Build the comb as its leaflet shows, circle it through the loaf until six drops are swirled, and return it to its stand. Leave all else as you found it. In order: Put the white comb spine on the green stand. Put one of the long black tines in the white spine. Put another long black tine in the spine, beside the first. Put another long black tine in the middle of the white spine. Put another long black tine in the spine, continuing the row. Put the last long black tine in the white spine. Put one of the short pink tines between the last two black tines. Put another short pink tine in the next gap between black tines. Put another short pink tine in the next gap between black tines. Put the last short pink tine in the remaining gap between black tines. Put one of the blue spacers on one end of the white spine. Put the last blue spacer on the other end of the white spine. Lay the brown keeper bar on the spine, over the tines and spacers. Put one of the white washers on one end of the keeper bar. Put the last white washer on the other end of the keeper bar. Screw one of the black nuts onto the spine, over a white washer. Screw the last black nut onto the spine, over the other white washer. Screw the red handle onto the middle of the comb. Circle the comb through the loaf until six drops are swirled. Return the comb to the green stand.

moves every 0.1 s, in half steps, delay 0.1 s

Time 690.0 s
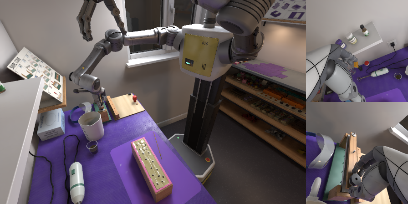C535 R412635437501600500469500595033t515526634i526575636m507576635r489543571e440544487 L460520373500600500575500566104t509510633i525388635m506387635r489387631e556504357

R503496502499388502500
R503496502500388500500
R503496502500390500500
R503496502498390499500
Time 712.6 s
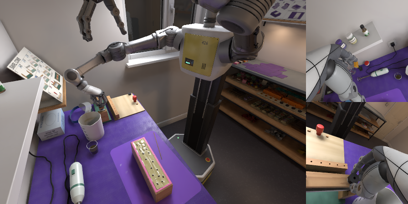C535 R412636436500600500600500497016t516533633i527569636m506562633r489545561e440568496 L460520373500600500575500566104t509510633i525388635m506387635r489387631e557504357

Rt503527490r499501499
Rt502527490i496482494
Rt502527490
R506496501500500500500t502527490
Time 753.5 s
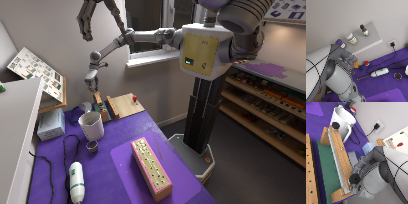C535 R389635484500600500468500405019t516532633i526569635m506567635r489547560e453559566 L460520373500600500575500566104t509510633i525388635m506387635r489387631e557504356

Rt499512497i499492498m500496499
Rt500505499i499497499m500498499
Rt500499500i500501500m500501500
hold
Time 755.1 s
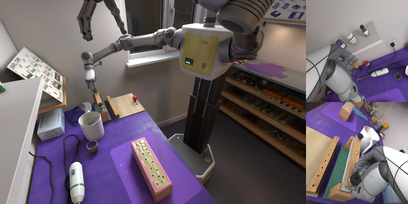C535 R388636484499600499544499410033t515526633i526575635m506575635r489544570e445570549 L460520373500600500575500566104t509510633i525388635m506387635r489387631e557504356

R505494496503384499500
R506492497503384499500
R508492498504382500500
R507492499504382500500
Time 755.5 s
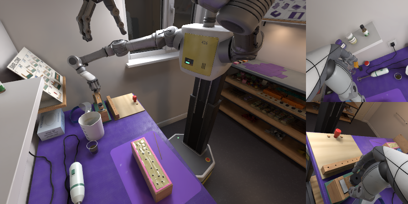C535 R388636483500600498597500476034t514525634i526575635m506575635r489544571e439569518 L460520373500600500575500566104t509510633i525388635m506387635r489387631e557504356

R507492499504382500500
R507492499503384502500
R506494501503384502500
R507494504503382502500
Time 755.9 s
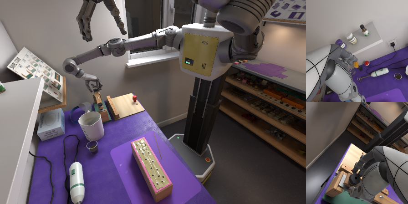C535 R388635483500600499580501559034t514525634i526575635m506575635r489544571e437562510 L460520373500600500575500566104t509510633i525388635m506387635r489387631e557504356

R505494503503382502500
R504496500502384501500
R504496500502384501500
R506496501502384501500
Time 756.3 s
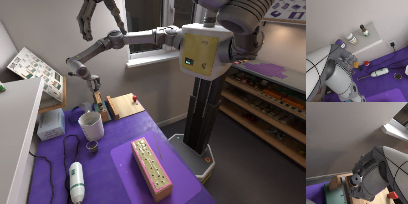C535 R389635483500600500505500600034t514525634i526575635m506575635r489544571e437551520 L460520373500600500575500566104t509510633i525388635m506387635r489387631e557504356

R504494500500384500500
R503496502500386500500
R503496502500384500500
R504496500500384500500
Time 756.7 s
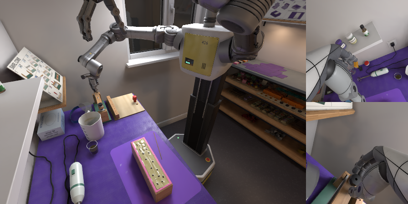C535 R389635483501600501426500567034t514525634i526575635m506575635r489544571e439542535 L460520373500600500575500566104t509510633i525388635m506387635r489387631e557504356

R504496500497390501500t500502500i500499500
R503496502497430501500t501506500i500495500m500496500
R503496502497474501500t501509500i500492500m500492500
Rt501505500i500495500m501490500
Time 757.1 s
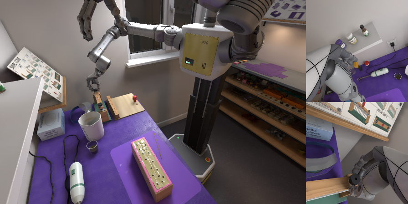C535 R389635483500600501402500519024t515531634i526571636m506571635r489544571e444538547 L461520373500600500575500566104t509510633i525388635m506387635r489387631e557504356

Rt501504500i499500500m501496500
Rt501511497i498494498m500497498r500500499
Rt502524492i498488497m499492496r500500497
Rt503529488i498485495m499488494
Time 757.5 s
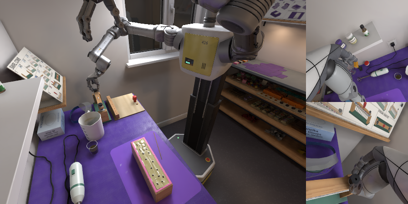C535 R389635483500600500402500519020t516533634i526570636m507569635r489544570e444538548 L460520373500600500575500566104t509510633i525388635m506387635r489387631e557504356

R502498501500506500500t502523492i498487496m500491496r500500497
R502500501500542500500t502522492m500491496r500500497
R503504499500586500500t502522492r500500497
R504504497502608501500t502525491i498486496m499490496r500500497
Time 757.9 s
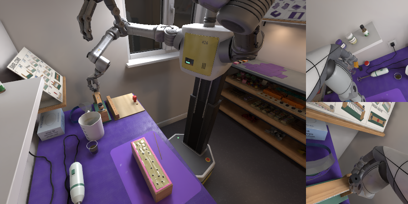C535 R389635483500600499413501549019t516534634i526570635m507568634r489544566e441541541 L461520373500600500575500566104t509510633i525388635m506387635r489387631e557504356

R504504497503612499500t503529489i498484495m499488496r500501497
R503504499501612498500t503532487i497483494m500487495r500501497
R504502500501612498500t503531486r500501497
R504502500503610499500t503531487r500501498
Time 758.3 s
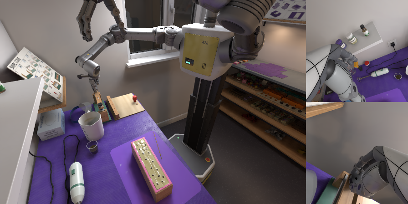C535 R389635483500600499478501598018t516534634i526569635m507568634r489545562e437549525 L460520373500600500575500566104t509510633i525388635m506387635r489387631e557504357

R504504500503610499500t503530487
R504502500500612500500t503531487r500502499
R504502500500612500500t503530488m499488495
R504504500500612500500t503530488
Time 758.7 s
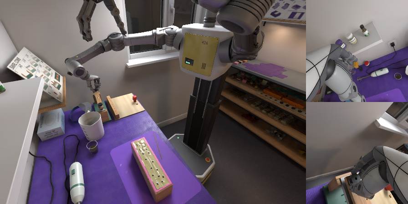C535 R389635483500600500558500582018t516534634i526569635m507568634r489547560e437559512 L460520373500600500575500566104t509510633i525388635m506387635r489387631e557504356

R504502500500610500500t503530488i497484495
R505502498500610500500t503529488
R505504498500612500500t502529488m500489495
R504504500500610500500t502528489
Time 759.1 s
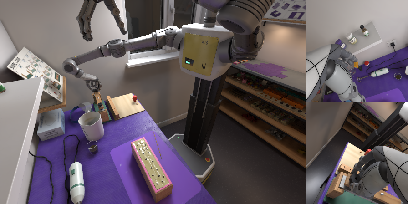C535 R388636483500600500599500513018t516534634i527570635m506568634r489547560e438568507 L460520373500600500575500566104t509510633i525388635m506387635r489387631e557504356

R505504503499610502500t502528489
R505506503499612502500t502528489
R504504505497608501500t502529488
R503502502497572501500t502529488
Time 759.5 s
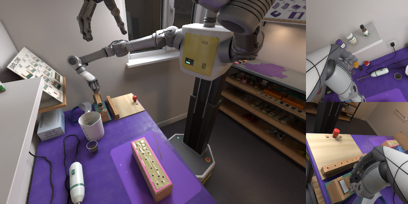C535 R388636483500600501577501436018t516534634i527569635m507568634r489547560e441572531 L461520373500600500575500566104t509510633i525388635m506387635r489387631e557504356

Rt502529488
Rt502530488
Rt502530488i497483494
R504502497500506500500t502530488
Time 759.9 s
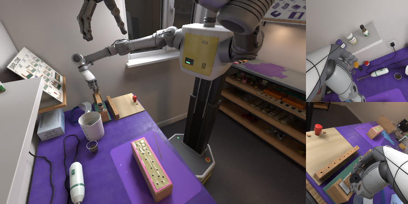C535 R388636483500600500569500428018t516534634i527569635m507568634r489547560e442572536 L460520373500600500575500566104t509510633i525388635m506387635r489387631e557504356

R503502502500540500500t502529488
R503502504499580502500t502529488i496484494
R504502505499602502500t502529488e538484611
R504502505497602501500t502530488
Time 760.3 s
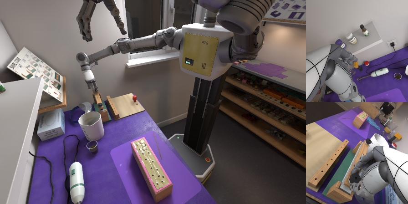C535 R388636483500600501527501404018t516534634i527570635m507568634r489547560e447570552 L461520373500600500575500566104t509510633i525388635m506387635r489387631e557504356

R503502502497566501500t502530487i496483494m499488495
R503502499497526501500t502530487
R503502499t502531487
Rt502531487i497482494
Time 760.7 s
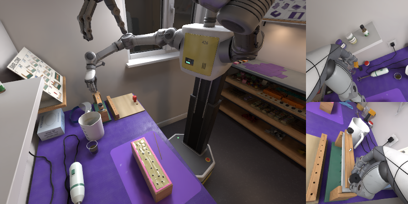C535 R388636483501600500498500400018t516534633i526570635m506567634r489547560e450567560 L460520373500600500575500566104t509510633i525388635m506387635r489387631e557504356

R503498499500500500500t502530488
Rt502530488
Rt502530488
Rt502531488
R504498500500500500500t502531488
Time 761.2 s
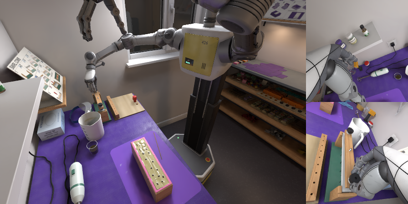C535 R388636483501600500499500400018t516534634i527570635m506567634r489547560e450567560 L460520373500600500575500566104t509510633i525388635m506387635r489387631e557504356

Rt502531488
R503498499t502530488
Rt502530487
Rt502530487
Rt501516495i498491497m500495498
Rt500500501i500499500m500499500
Rt500499500i500501500m500501500
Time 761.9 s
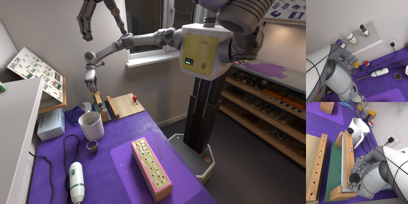C535 R388636483501600500499500400019t516534634i527570635m506567634r489547560e450567560 L460520373500600500575500566104t509510633i525388635m506387635r489387631e557504356

hold
R504498500t500500499i500501500m500501500
Ri500501500m500501500
Rt499496500i500505500m500505500
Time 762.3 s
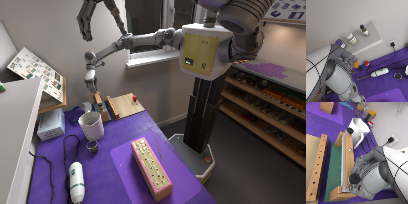C535 R388636483501600500499500400023t515531634i527572636m506569634r489547560e450567560 L460520373500600500575500566104t509510633i525388635m506387635r489387631e557504356

Rt499493500i499505500m500507501r500498505
Rt499494500i499503500m501506501
Rt500498500i499500500m501502501r500499506
R504496500499478502500r500499506
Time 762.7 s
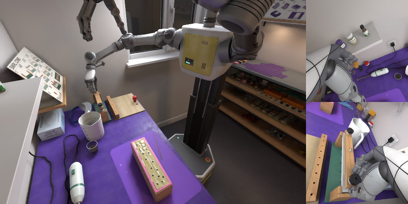C535 R388636483501600500499500400035t514525634i526576636m507576635r489545566e450567560 L460520373500600500575500566104t509510633i525388635m506387635r489387631e557504356

R504496500501434503500r500499505
R505496498502402501500
R504498497500390500500m500501500r500499502
R503498495500390500500
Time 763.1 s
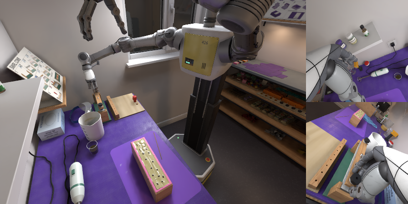C535 R388636484499600499558500418033t515526634i526576636m507575635r489544571e444571543 L460520373500600500575500566104t509510633i525388635m506387635r489387631e557504356

R505496496503390499500
R506492497504390500500
R509490496504390500500
R508492498504390500500
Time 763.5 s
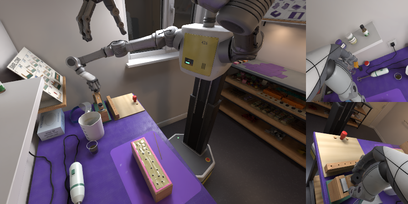C535 R388636483500600498599500487034t515526634i526576636m507576635r489543571e438569515 L460520373500600500575500566104t509510633i525388635m506387635r489387631e557504356

R507492499503390502500
R509494500503388502500
R508496502503388502500
R506496501503414499500t500502500i500496500m500496500
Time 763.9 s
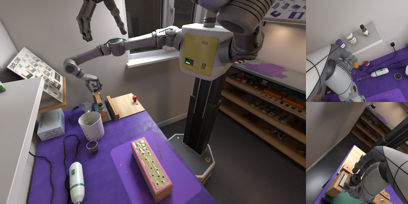C535 R389636483500600499577501564034t515526634i526576636m507576635r489543572e437562511 L460520373500600500575500566104t509510633i525388635m506387635r489387631e557504357

R506494501503458499500t501506501i500493500m500493500
R505496498t501509501m500490500
Rt501504500i500494500m500494500
Ri500498499m500499499
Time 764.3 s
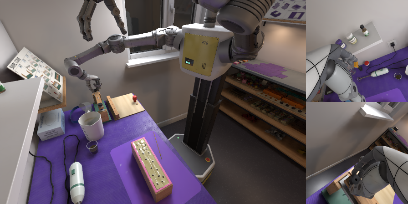C535 R389635483500600500563500577022t515531635i526570636m507569636r489543572e437560511 L460520373500600500575500566104t509510633i525388635m506387635r489387631e557504356

Rt501513496i499493498m500494497r500500498
Rt503526491i498488496m499489495r500500497
Rt502525491r500500497
R504498500500524500500t502524492i498488496m499489495r500500497
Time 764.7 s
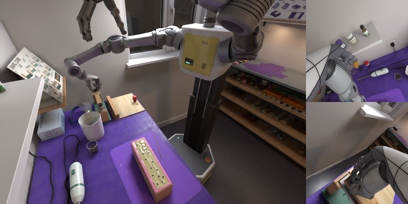C535 R389635483500600500563500577019t516533634i526568635m506568635r489543569e437560511 L460520373500600500575500566104t509510633i525388635m506387635r489387631e557504356

R504502500500566500500t502525492i497487496m500488495r500500497
R504504500499594502500t502523492i497488496m500489496r500500497
R504504500499602502500t502526490i497486495m500488495r500500497
R504502500500582500500t503528489i497484495m499488495r500501497
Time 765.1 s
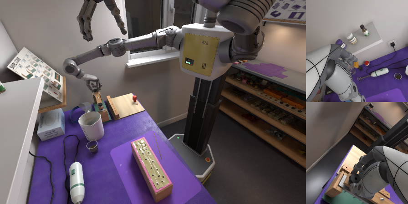C535 R389636482500600500596500528018t516533634i526569635m507567635r489543565e438567508 L461520373500600500575500566104t509510633i525388635m506387635r489387631e557504357

R503502502501542498500t503531488i497483494m499486494r500501497
R506502501500512500500t503530488
R506502501t503529488r500501498
Rt502528489m500488495
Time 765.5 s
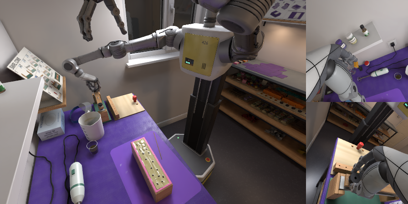C535 R388636482500600500599500510017t516534634i528569635m506566635r489545562e438568507 L461520373500600500575500566104t509510633i525388635m506387635r489387631e557504357

Rt502527490r500502499
R506498501500500500500t502527490
Rt502527490
R506498501t502527490
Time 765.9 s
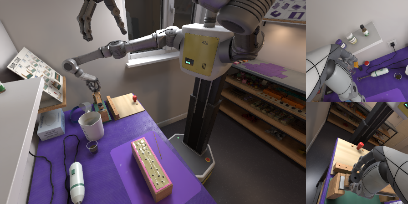C535 R388636482501600500599499511018t516534634i528569635m506566635r489546561e438568507 L460520373500600500575500566104t509510633i525388635m506387635r489387631e557504357

Rt502527490
R506496501500500500500t502527490
Rt502527490
Rt502527490
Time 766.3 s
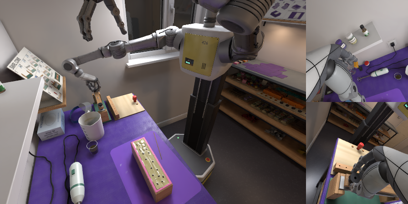C535 R388636482501600500599499511018t516534634i528569635m506566635r489546561e438568506 L460520373500600500575500566104t509510633i525388635m506387635r489387631e557504357

Rt502527490
R508496502500500500500t502527490
Rt502527490
Rt502527490
Rt502527490i495482494
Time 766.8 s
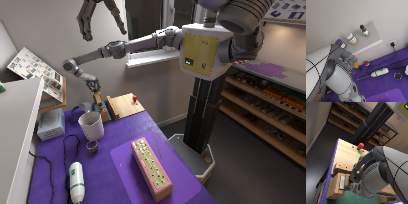C535 R388636482501600500599499512018t516534634i527569636m506567635r489546561e438568506 L460520373500600500575500566104t509510633i525388635m506387635r489387631e557504356

Rt501522492i496486495m500491496
Rt500509498i499494499m500496499
Rt500499500i501500500m499500500
Rm500501500
Ri500501500
Rt500500499
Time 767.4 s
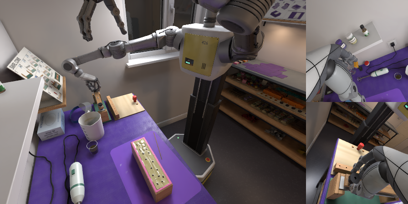C535 R388636482501600500599499511022t515532634i528571636m506569635r489546561e438568506 L460520373500600500575500566104t509510633i525388635m506387635r489387631e557504356

Rt500498499i499502499m500502499
Rt499494500i499506499m500507499r500499503
R509496500t499494501i498506500m500508500r500499505
Ri498503500m500505501r500499506
R509494500499496502500i499501500r500499506
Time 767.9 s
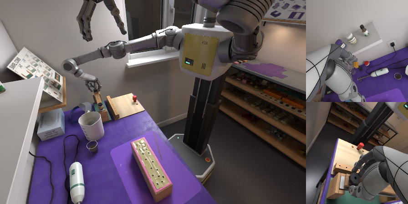C535 R388636482501600500599499511034t515526634i527577635m506576635r489545565e438568506 L460520373500600500575500566104t509510633i525388635m506387635r489387631e557504356

R510478503499466502500t499496500i500503500m500504500r500499505
R512462507499430502500t499496500i500504500r500499503
R533468507499414502500r500499502
R555484508500412500500e494452556
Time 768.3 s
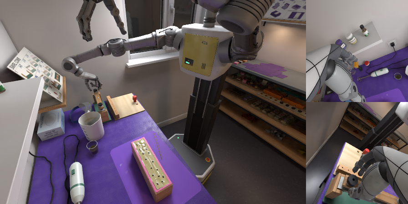C535 R389631483500600500590500544042t514522634i526580635m506580635r489544570e437560514 L460520373500600500575500566104t509510633i525388635m506387635r489387631e557504356

R573498509500410500500e497440554
R588508511501406498500e502440549
R601514513501402498500
R602516511501400498500
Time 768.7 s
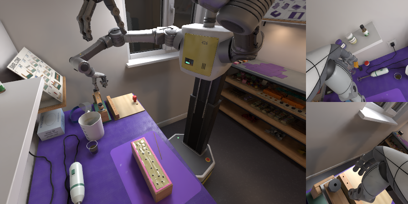C535 R406632485499600500540501592043t514521634i526580635m506580635r489543571e438548528 L460520373500600500575500566104t509510633i525388635m506387635r489387631e557503356

R602516511501398498500
R602516511502398497500
R600516510501400498500
R600516510501402498500
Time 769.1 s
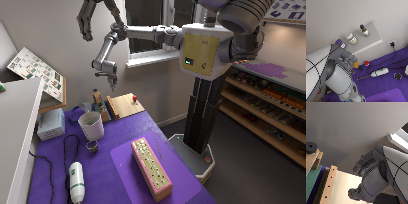C535 R427636487500600500464500593043t514521634i526580635m506580635r489543571e440543537 L460520373500600500575500566104t509510633i525388635m506387635r489387631e557504356

R602516511501400498500
R602516511501400498500e507492520
R598522514500420500500
R590536516500460500500
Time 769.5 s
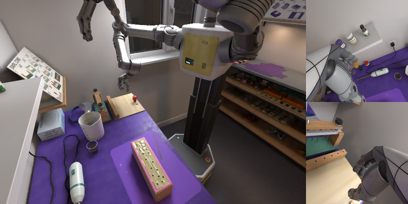C535 R448640490500600500410500544043t514521634i526580635m506580635r489543571e441542542 L460520373500600500575500566104t509510633i525388635m506387635r489387631e557504357

R574546516
R550544512
R529532510
R515514506
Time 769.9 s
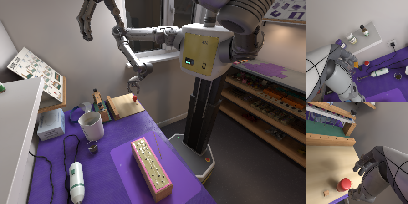C535 R461649493500600500406500535043t514521634i526580635m506580635r489543571e440553537 L460520373500600500575500566104t509510633i525388635m506387635r489387631e556504357

hold
hold
R503498499
hold
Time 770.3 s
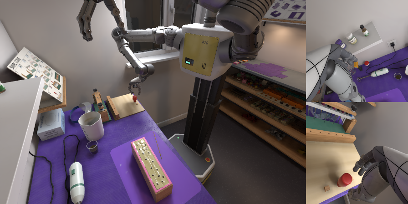C535 R462650494500600500406500535043t514521634i526580635m506580635r489543571e439553536 L461520373500600500575500566104t509510633i525388635m506387635r489387631e557504357

hold
R501498498
R501498498
hold
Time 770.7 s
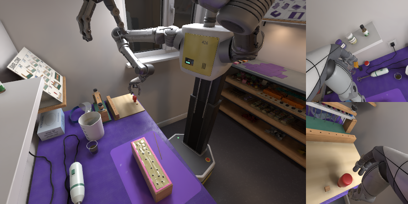C535 R462651493500600500406500535043t514521634i526580635m506580635r489543571e439553536 L460520373500600500575500566104t509510633i525388635m506387635r489387631e557504357

hold
hold
R499508490
R494518483
R494522485
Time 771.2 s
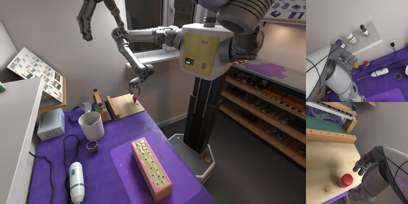C535 R461652492500600500406500535043t514521634i526580635m506580635r489543571e439555535 L460520373500600500575500566104t509510633i525388635m506387635r489387631e557504357

R499522493
R503524499
R504522500
R503512499
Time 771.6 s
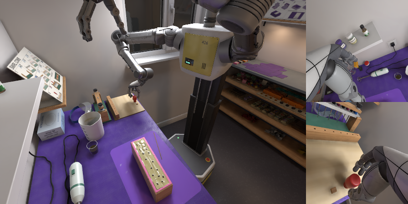C535 R461658490500600500406500535043t514521634i526580635m506580635r489543571e439559533 L460520373500600500575500566104t509510633i525388635m506387635r489387631e557504357

hold
hold
Rt501503500i500498500m500499500
Rt501507500i500495500m500495500
Rt502509500i500492500m500492500
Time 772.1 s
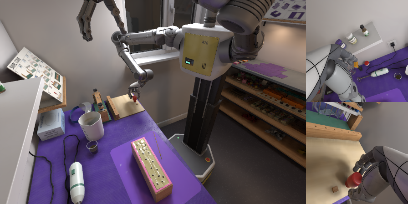C535 R461659490500600500406500535040t514523634i526579635m506580635r489543571e439559533 L460520373500600500575500566104t509510633i525388635m506387635r489387631e557504357

Rt501505500i500490500m500490500
Rt501504500i500495500m500495500
Rt500499500i499500500m500499500
Rt501508498i499498499m500499499r500500499
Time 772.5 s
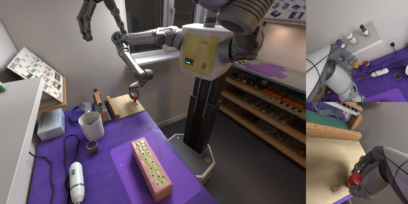C535 R461659490500600500406500535027t515528635i526571636m506571635r489543571e439559533 L460520373500600500575500566104t509510633i525388635m506387635r489387631e557504357

Rt501516495i499494498m500495497r500500497
R504496500t502520494i499491498m500492497
R504484500t501518495i499490498m500491497r500500497
R500468500t501517495i499489497r500500497
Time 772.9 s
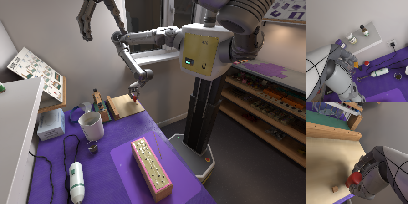C535 R461658490500600500406500535024t516532633i526572635m507571635r489543568e439559533 L460520373500600500575500566104t509510633i525388635m506387635r489387631e557504357

R495452497t501517495r500500497
R489438491t501518495r500500497
R476426486t501518495r500501497e504432518 Le496502503
R462422481500498500500t501518495i498491497r500501497e508424523
